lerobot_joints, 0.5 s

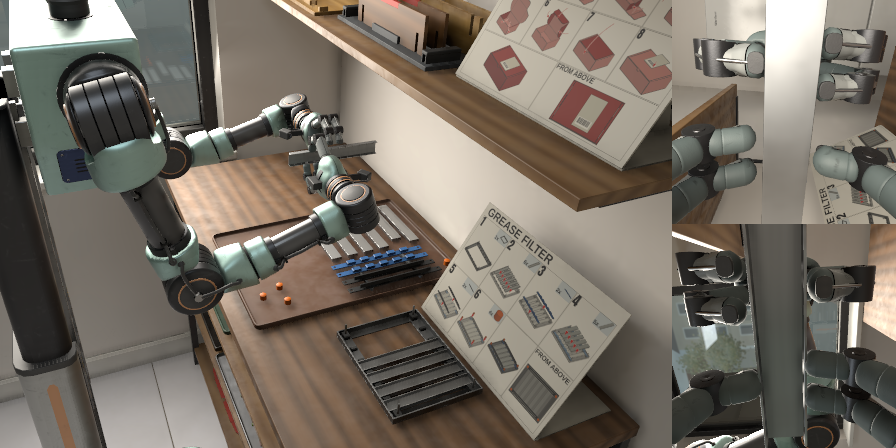R joints 10 -3 99 87 -90 109, 466 10 392, 0 100 0, -1 0 -100, 23, tips 0 -21 129, 12 19 130, -12 19 130. L joints 19 -1 86 89 -90 -73, 519 -1 393, 0 -100 -1, -3 1 -100, 33, tips 0 26 129, 12 -25 131, -12 -24 131. Torso joints 945. Base. Camera 25 -1093 974, 35 77 -53, 92 -40 2
{"right_j1.pos": 9.7, "right_j2.pos": -2.6, "right_j3.pos": 98.7, "right_j4.pos": 87.2, "right_j5.pos": -90.3, "right_j6.pos": 109.0, "right_grip.pos": 18, "right_thumb_x.pos": 0.0, "right_thumb_y.pos": -21.1, "right_thumb_z.pos": 128.6, "right_index_x.pos": 11.5, "right_index_y.pos": 19.1, "right_index_z.pos": 130.0, "right_middle_x.pos": -11.5, "right_middle_y.pos": 19.1, "right_middle_z.pos": 130.1, "left_j1.pos": 19.3, "left_j2.pos": -0.6, "left_j3.pos": 86.1, "left_j4.pos": 89.0, "left_j5.pos": -90.1, "left_j6.pos": -73.2, "left_grip.pos": 26, "left_thumb_x.pos": 0.0, "left_thumb_y.pos": 26.1, "left_thumb_z.pos": 129.0, "left_index_x.pos": 11.5, "left_index_y.pos": -24.5, "left_index_z.pos": 130.5, "left_middle_x.pos": -11.5, "left_middle_y.pos": -24.0, "left_middle_z.pos": 130.5, "t1.pos": 945.0, "forward.pos": 0.0, "left.pos": 0.0, "turn_left.pos": 0.0}

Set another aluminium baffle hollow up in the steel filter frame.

{"right_j1.pos": 9.6, "right_j2.pos": -0.7, "right_j3.pos": 98.7, "right_j4.pos": 89.1, "right_j5.pos": -90.0, "right_j6.pos": 109.0, "right_grip.pos": 7, "right_thumb_x.pos": 0.0, "right_thumb_y.pos": -13.9, "right_thumb_z.pos": 125.5, "right_index_x.pos": 11.5, "right_index_y.pos": 12.4, "right_index_z.pos": 127.2, "right_middle_x.pos": -11.5, "right_middle_y.pos": 13.2, "right_middle_z.pos": 127.9, "left_j1.pos": 19.4, "left_j2.pos": 4.4, "left_j3.pos": 85.8, "left_j4.pos": 93.9, "left_j5.pos": -90.5, "left_j6.pos": -73.4, "left_grip.pos": 26, "left_thumb_x.pos": 0.0, "left_thumb_y.pos": 25.2, "left_thumb_z.pos": 129.1, "left_index_x.pos": 11.5, "left_index_y.pos": -24.6, "left_index_z.pos": 130.4, "left_middle_x.pos": -11.5, "left_middle_y.pos": -23.9, "left_middle_z.pos": 130.4, "t1.pos": 945.0, "forward.pos": 0.0, "left.pos": 0.0, "turn_left.pos": 0.0}
